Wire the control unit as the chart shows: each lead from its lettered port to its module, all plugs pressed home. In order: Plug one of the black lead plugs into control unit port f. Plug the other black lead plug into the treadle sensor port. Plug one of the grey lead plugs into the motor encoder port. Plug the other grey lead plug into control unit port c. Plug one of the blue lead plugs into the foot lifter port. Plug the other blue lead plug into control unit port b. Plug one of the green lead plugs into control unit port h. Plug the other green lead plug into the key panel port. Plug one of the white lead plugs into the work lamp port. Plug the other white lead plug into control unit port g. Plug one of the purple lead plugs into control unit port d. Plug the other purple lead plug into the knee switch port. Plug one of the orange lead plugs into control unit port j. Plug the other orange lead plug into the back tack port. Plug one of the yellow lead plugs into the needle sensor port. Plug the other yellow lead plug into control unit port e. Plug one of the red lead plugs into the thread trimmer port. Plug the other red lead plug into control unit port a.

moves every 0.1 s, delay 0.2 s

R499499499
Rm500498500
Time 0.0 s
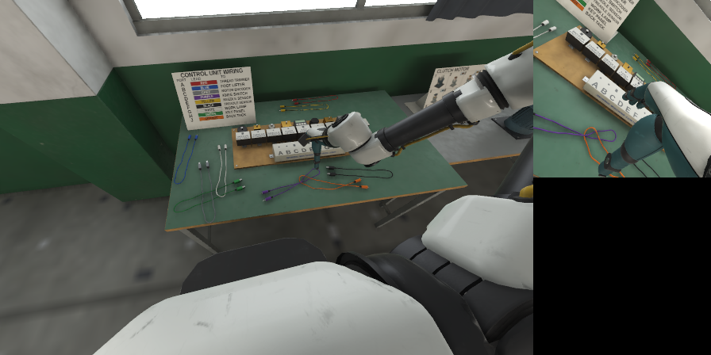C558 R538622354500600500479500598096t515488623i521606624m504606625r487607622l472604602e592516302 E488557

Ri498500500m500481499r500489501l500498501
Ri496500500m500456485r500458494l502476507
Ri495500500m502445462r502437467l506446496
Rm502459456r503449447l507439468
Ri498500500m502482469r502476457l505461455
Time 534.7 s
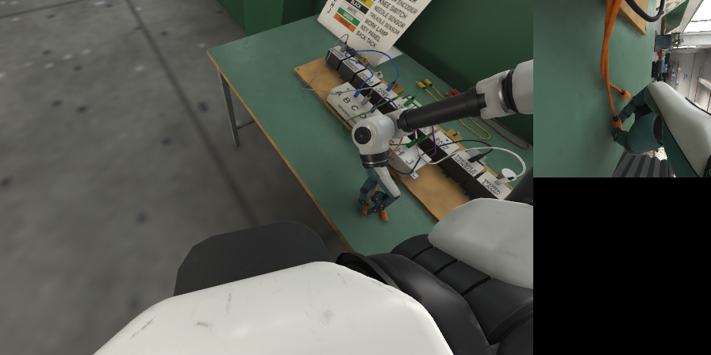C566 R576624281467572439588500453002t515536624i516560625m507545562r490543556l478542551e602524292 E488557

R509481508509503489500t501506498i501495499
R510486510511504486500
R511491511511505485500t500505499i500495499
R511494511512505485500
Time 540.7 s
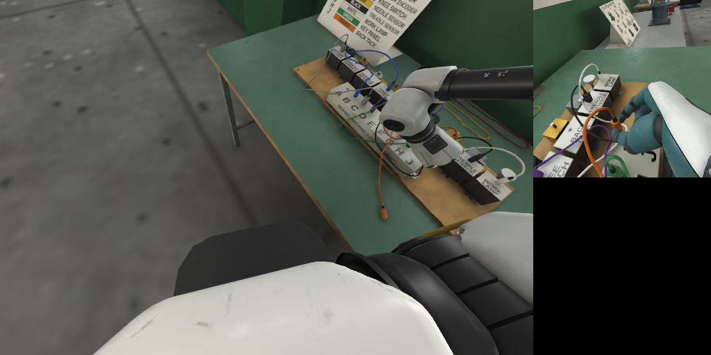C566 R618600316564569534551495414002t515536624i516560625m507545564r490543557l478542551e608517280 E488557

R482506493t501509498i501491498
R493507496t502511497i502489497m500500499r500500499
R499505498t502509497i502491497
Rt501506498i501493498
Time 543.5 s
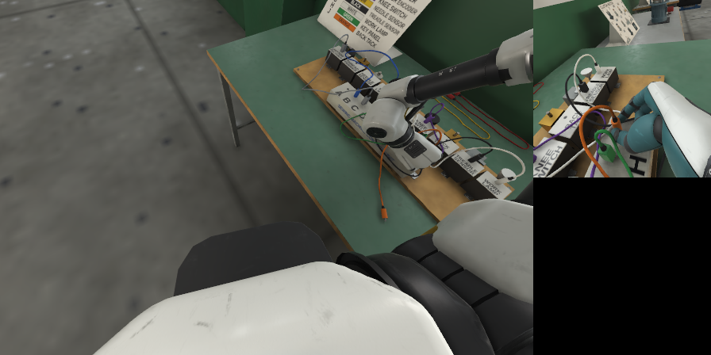C566 R617608319567566534551494414001t515536624i516560625m506545564r490543557l478542551e596514293 E488557

R499500500t502516494i503484494
Rt501513496i502486495
R500501500t500512496i501488495
R500502499t501513496i502487495
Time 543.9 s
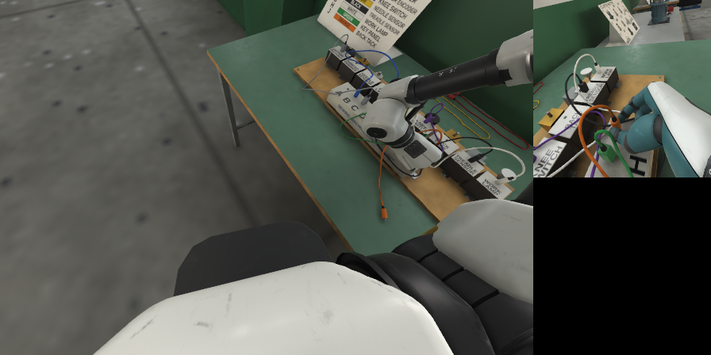C566 R617608319567566534551494414001t516537624i517559625m506545563r490543556l478542551e596514294 E488557

R500503499t501515494i502485494
R499503499t501516494
R500504500i503484494
hold
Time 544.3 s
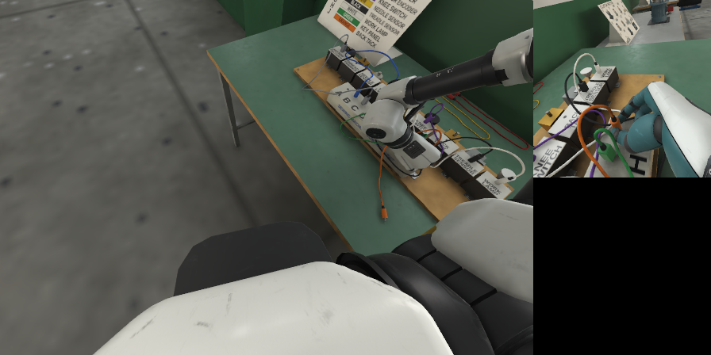C566 R617609319567566534551494414000t516537624i516559625m506545563r490543556l478542551e595515295 E488557

hold
hold
R500499498t500508498i501492498
R500497497t499500500i499500500
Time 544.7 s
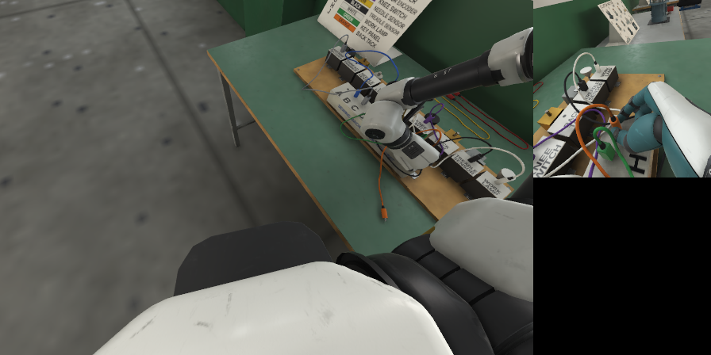C566 R617609319567566534551493414000t517537624i517559625m506545563r490543556l478542551e595515295 E488557

R500497498t500498500i499502500
Rt500496500i499504500
R499497498i500503500
R499496498
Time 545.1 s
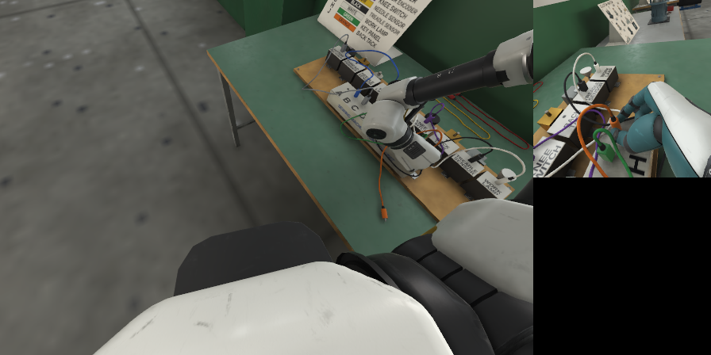C566 R617609319566566534551494414004t517535624i516561625m506545563r490543556l478542551e596515294 E488557

R500491499t500497500i500501500m500498503r500499502l500499501
R500486500t499497500i499501500m500499503r500498506l501498505
R500483499501500501500t499497500i499501500m500499507r500500505l500499504
R501484499i499501500m500501505r500499503l500499503
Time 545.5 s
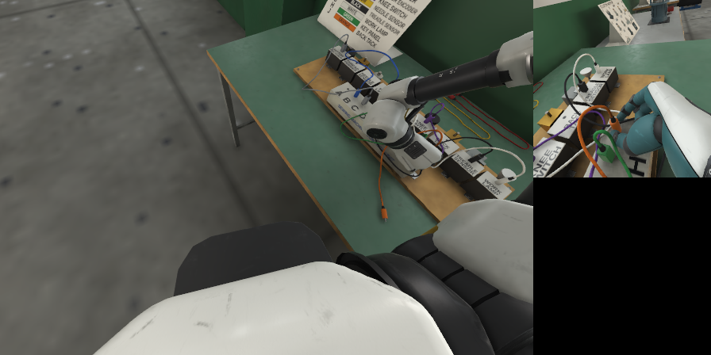C566 R617607319566566534551494414008t516531624i516564625m506544564r490542557l478541552e598514291 E488557

R501489499501500500500m500500504r500500502l500500502
Rm500500502r500500502
Rm500500502r500500502l500500502
Rm500500502r500500502
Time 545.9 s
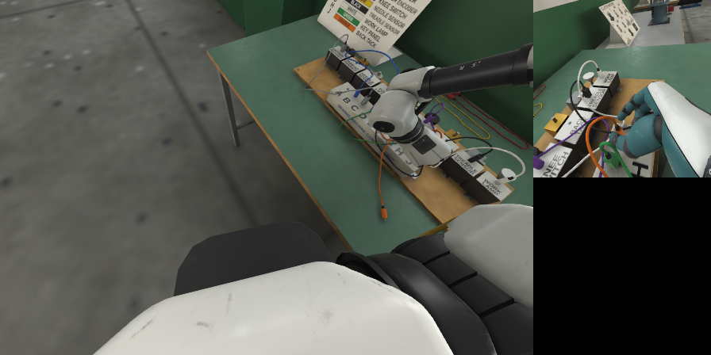C566 R618602319566567535551495414011t515529624i515565625m506544570r490541562l478540556e601513287 E488557

R499498499m500500502r500500502l500500502
R500499499t499504500i500495500m500500503r500499502
R501500500
Rt500504500i500495500
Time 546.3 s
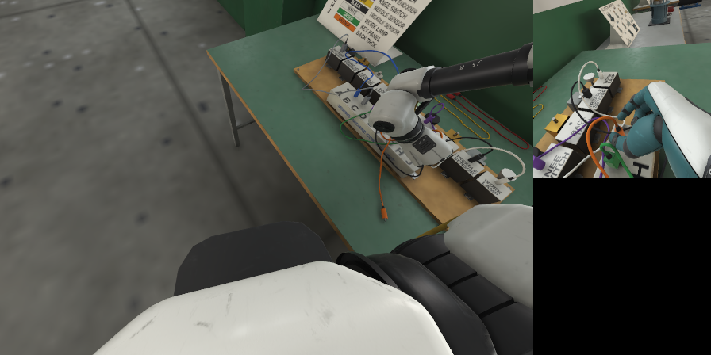C566 R618602319566566535551495414009t515529624i515565625m506543573r490541565l478540559e601513287 E488557

Rt501503500i501495500l501499501
R499499499t501503500i501495500
Rt500503500i500495500
Rt500503500i500495500
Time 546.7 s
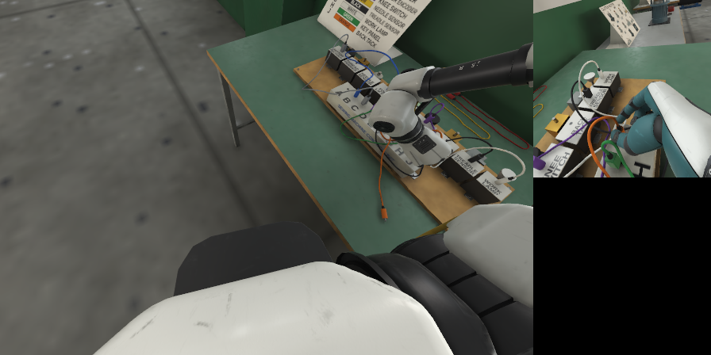C566 R618603319566566535551495414001t515535624i516557626m506543574r490540566l479539560e601514288 E488557

Rt500503501i501494500
Rt500504500i500499499
Rt501508498i502490497m500500499r500500499l500500499
Rt501517494i503482493m500500497r500500497l500500497
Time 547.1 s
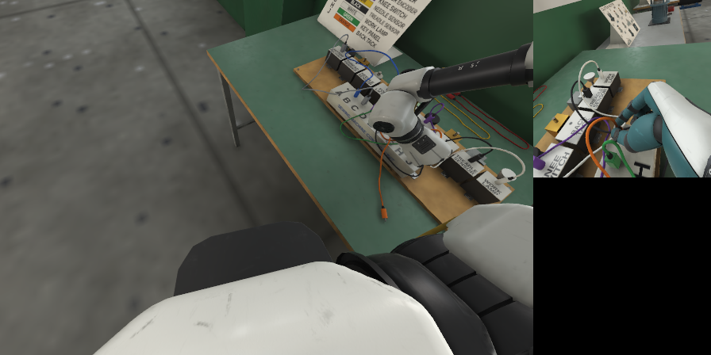C566 R618603319566566535551495414000t515536625i516554626m506544574r490540566l479539560e601514288 E488557

Rt502522491i504475490l501500497
Ri504476489m500500497r500500497
Rm500500497r500500497l501501497
Rt502522491i504476489m500500497
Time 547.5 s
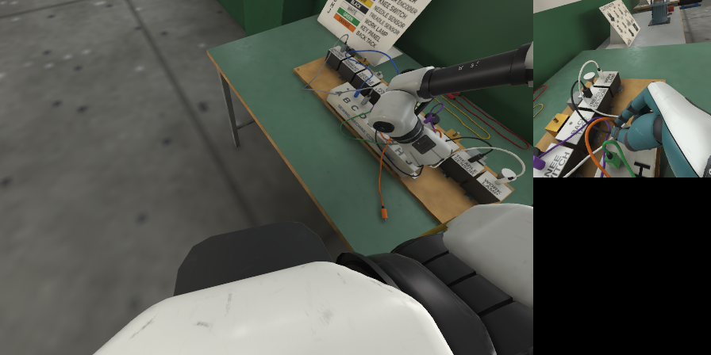C566 R618603319566566535551495414000t515537625i517553626m506544571r490540563l479539557e601514288 E488557

Rt501519492i503480491m500500497r500500497l500500498
R500499498t501513496i502486495m500500497r500500497l500500498
Rt501511497i502488496m500500497l500500498
Rm500500497r500501498l500501498
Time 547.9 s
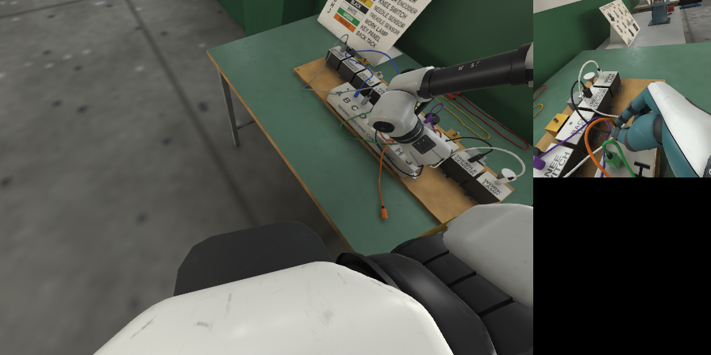C566 R618603319566566535551495414000t515537625i517553626m506544567r491540560l479539554e601514287 E488557

Rt501515495i503486495m500500497
Rt501517494i502484494m500501498r499501499l500501499
Rt501518494i502483493
Rt500513496i501489496m500500502r500500501l500500501
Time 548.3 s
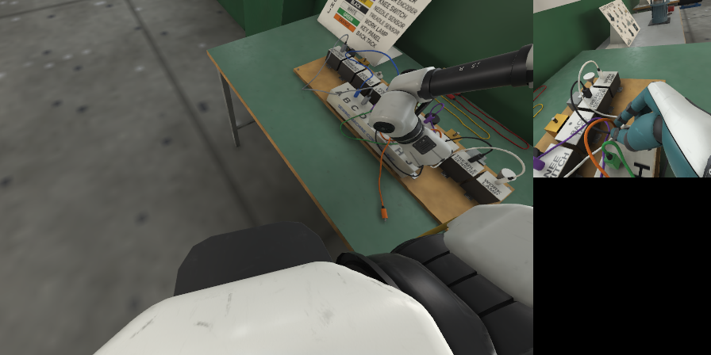C566 R618603319566566535551495414000t516536625i516551626m506544564r490541557l479541552e602514287 E488557

Rt500504498i500500499m500500506r500498503l501498503
Rt499498499i499508499m500501508r500500505l500499505
Rt499497499i499509499m500500506r500500505l500499504
Rt499496500i499508499m500499505
Rt500498500i500504500r500500502l500500502
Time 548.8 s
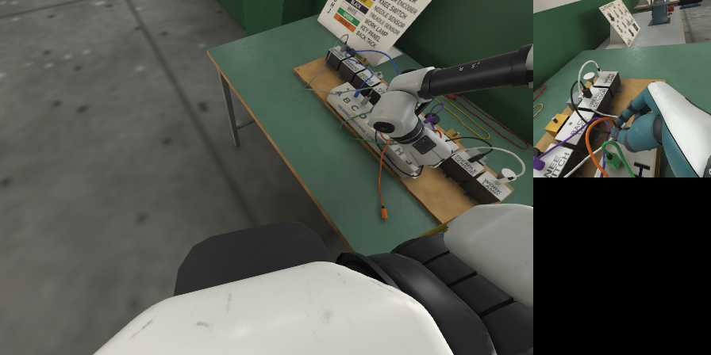C566 R618603319566566535551495414000t515536624i516556625m506545570r490540561l479539556e602514287 E488557

Ri500500501r500500502
Rr500500502l501500502
Rr500500502
hold
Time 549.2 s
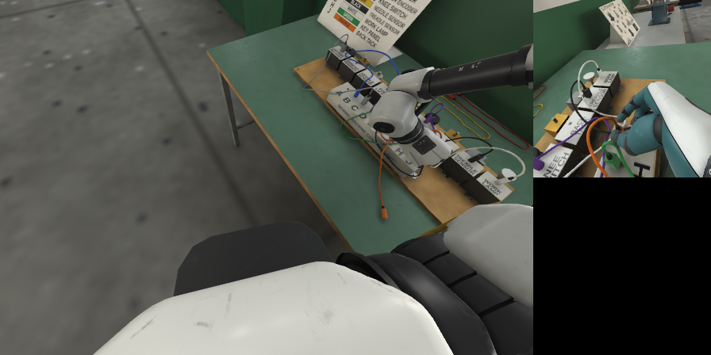C566 R618603319566566535551495414004t515533624i516561625m506543574r490540565l478539558e601514287 E488557

hold
R500498500t500504501i500494500
hold
Rt500505500i501493500
R500498499t500506499i501493499
